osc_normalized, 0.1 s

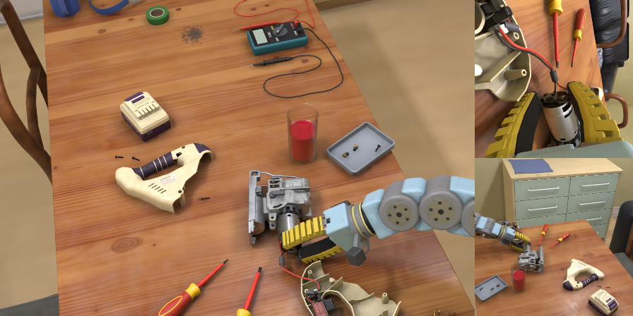R 746 -383 37, 83 -17 -54, 52 -11 84, 41. Camera 930 252 1084, -9 -64 -76, -97 23 -7

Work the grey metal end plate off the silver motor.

[0.003, 0.011, 0.000, 0.000, 0.000, 0.000, 0.17]
